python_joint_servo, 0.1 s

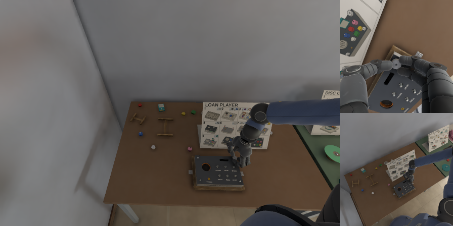R joints 69 74 -107 118 -58 -22 -63, 476 -482 59, 0 0 -100, -98 -19 0, 11, tips 0 -20 158, 15 15 160, -15 13 161. Torso joints 909. Base. Camera 132 -28 923, 66 -15 -74, -23 -97 0
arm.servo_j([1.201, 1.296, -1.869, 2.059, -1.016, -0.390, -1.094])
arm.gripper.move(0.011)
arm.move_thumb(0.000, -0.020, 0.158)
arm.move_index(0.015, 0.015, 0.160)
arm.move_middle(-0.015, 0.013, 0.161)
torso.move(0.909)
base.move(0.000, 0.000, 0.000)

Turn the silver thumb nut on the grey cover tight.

arm.servo_j([1.203, 1.301, -1.872, 2.058, -1.007, -0.383, -0.676])
arm.gripper.move(0.000)
arm.move_thumb(0.000, -0.003, 0.149)
arm.move_index(0.015, 0.000, 0.153)
arm.move_middle(-0.015, -0.002, 0.152)
